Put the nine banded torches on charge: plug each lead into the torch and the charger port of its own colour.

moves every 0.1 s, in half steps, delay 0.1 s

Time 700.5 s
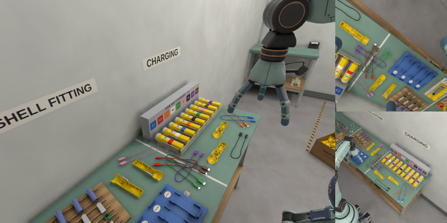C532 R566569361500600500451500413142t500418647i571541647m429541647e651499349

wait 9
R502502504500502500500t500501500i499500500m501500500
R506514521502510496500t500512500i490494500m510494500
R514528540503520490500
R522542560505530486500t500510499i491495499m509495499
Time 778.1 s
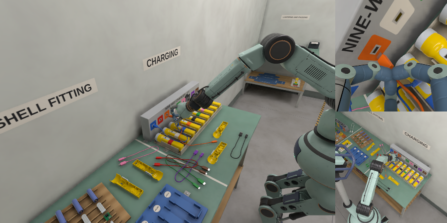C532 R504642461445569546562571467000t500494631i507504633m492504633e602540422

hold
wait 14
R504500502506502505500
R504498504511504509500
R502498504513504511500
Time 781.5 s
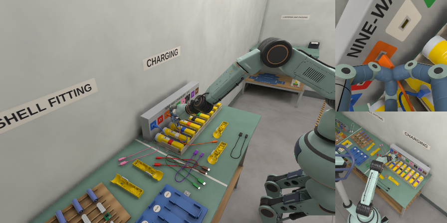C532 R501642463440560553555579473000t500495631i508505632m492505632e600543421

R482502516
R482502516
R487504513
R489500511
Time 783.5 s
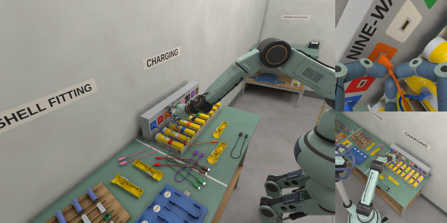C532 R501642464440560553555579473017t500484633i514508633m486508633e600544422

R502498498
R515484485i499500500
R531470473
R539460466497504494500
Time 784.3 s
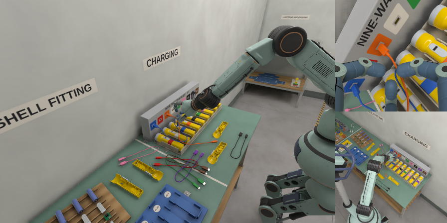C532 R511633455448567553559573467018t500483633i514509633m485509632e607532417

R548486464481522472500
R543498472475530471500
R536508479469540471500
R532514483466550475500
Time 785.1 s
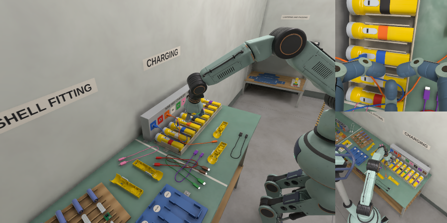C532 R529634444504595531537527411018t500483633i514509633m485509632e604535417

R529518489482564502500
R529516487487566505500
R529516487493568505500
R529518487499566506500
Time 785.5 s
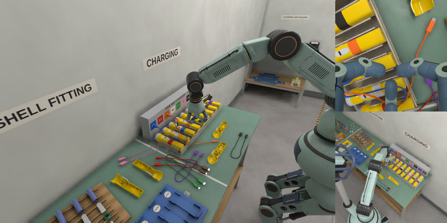C532 R535637441513598516494517402018t500483633i514509633m485509632e604536419

R528516485504566504500
R528516483510566501500
R528516485512564497500
R526518484515564491500
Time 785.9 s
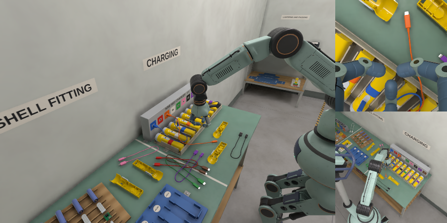C532 R542641437517598512446519418018t500483633i514509633m485509632e605534419

R528520483517564488500
R526522480520560482500
R524526482519558474500
R519532486517552469500
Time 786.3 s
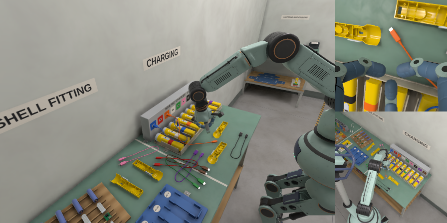C532 R549646433535593514416537460018t500483633i514509633m485509632e599543417

R513536489513542469500
R511544493508526479500
R508552497503510490500
R506544499
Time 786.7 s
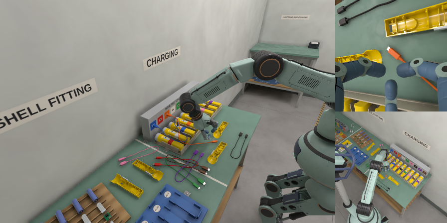C532 R553654431555583509418555486018t500483633i514509633m485509632e592558417

R504532500
R502516500500500500500
hold
hold
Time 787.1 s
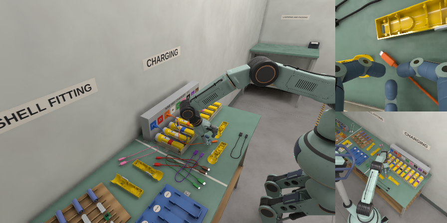C532 R553660430555583509418556487018t500483633i514509633m485509632e591561417

hold
R506508503
R512518505500502502500
R512524505
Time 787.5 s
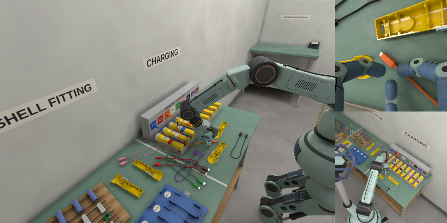C532 R554661431555583509418556487018t500483633i514509633m485509632e591561418

R508524503
R506522501
R504516500
R500510500
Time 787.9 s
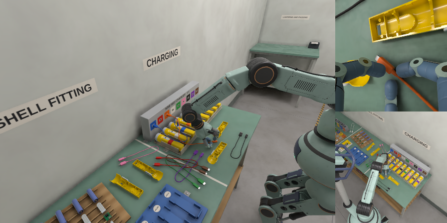C532 R556666431555583508418555487018t500483633i514508632m485508632e591562419

R502508500
Rm501501501
Rm501502501
Rt500505500i496500501m504500501
Ri496499501m504499501
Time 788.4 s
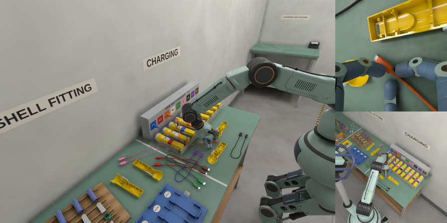C532 R556666431554584508417555487017t500483633i514507632m485507632e591562419

Rt500505500i496499500m505499500
Rt500505500i495499500m505499500
Rt500504500i495499500m505499500
Rt500505500m505499500
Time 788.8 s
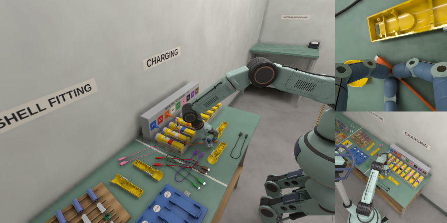C532 R556666431554584508417555487005t500490633i510504632m490504632e591562419

Rt500499500i499501500m501501500
Rt500501498i496499497m503499497
Rt500503498i494498496m505498496
hold
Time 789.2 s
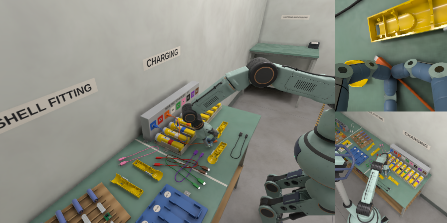C532 R556666431554584508417555487003t500491632i509503633m491504633e591562419

Ri493498496m506498496
Rt500503499i493498495m507497495
Rt500503498i492497494m508497494
Rt500504498i491497493m509497493
R502500500i490496493m509496493
R502494500t500505497m509496493
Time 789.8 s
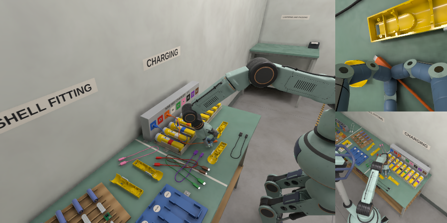C532 R556666431554584508417555487001t500493630i509503632m491504632e591562419

R500486500i490495493m510495493
R500478500t500505497i489495492m511495492
R500472500t500506496i488495491
R500472500i488494490m512494490
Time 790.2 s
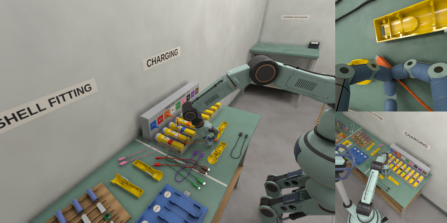C532 R556662431554583509418555487001t500493630i509503632m492504632e592559418

R500474500
R500480500t500507495i486493489m513493489
R500490500
R500496500
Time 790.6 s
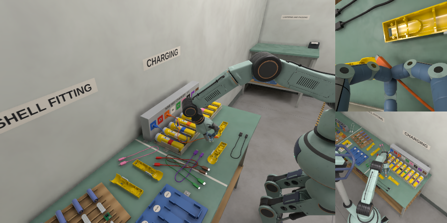C532 R556658431555583509418555487001t500493630i508503632m492504632e593556418

hold
hold
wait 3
R495480506499508512500
R489458511498516524500
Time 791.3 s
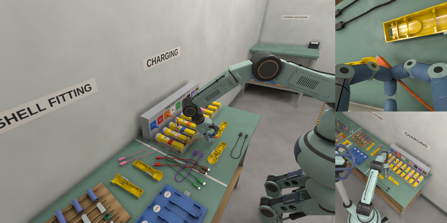C532 R556657431554584508417554488000t500493630i508503632m492504632e593556418

R489444515497522534500
R486440519498528542500
R482440522499534548500
R479442528503538551500
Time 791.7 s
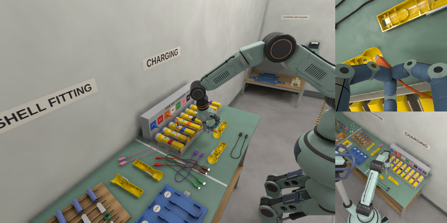C532 R552645435528596499404528504000t500493630i508503632m492504632e603539422

R475450532507538549500
R469458533511538549500
R466470539516538548500
R464480543520538546500
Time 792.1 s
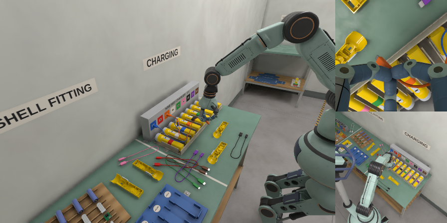C532 R544634444487599505408486537000t500493630i508503632m492504632e619520424

R464488541520536542500
R467494535521530536500
R471498527517522528500
R476500522514518521500
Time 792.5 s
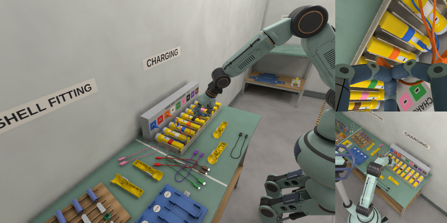C532 R537633451466591523425459551000t500493630i508503632m492504632e622518423

R480502520514516517500
R480502520515514515500
R480502522514514517500
R477502526516516518500
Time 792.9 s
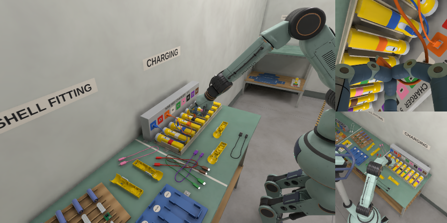C532 R532633457457582538439442555000t500493630i508503632m492504632e619520422

R466506537522520522500
R458514544526520525500
R458526540518500520500
R469536531507480509500
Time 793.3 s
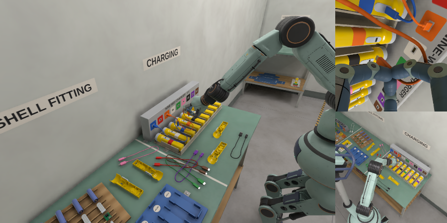C532 R523636466449568553454426549000t500493630i508503632m492504632e611528423

R482536524502478502500
R489530513500482502500
R491524505500486502500
R496516504500490500500
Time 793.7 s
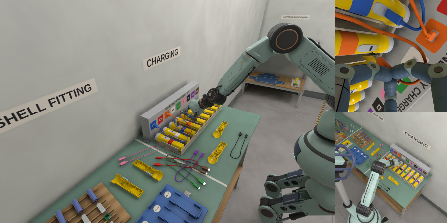C532 R520642469442567546449426543000t500493630i508503632m492504632e609532427

R498508504
hold
R500500500
hold
hold
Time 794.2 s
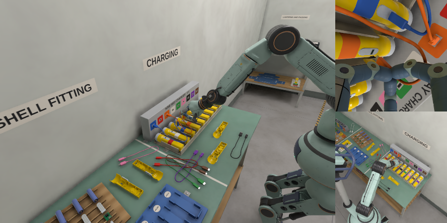C532 R519644469440567545447426541000t500493630i509503632m492504632e608533428

hold
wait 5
R501504494500506502500
R501510492498512502500
R501512494498508502500
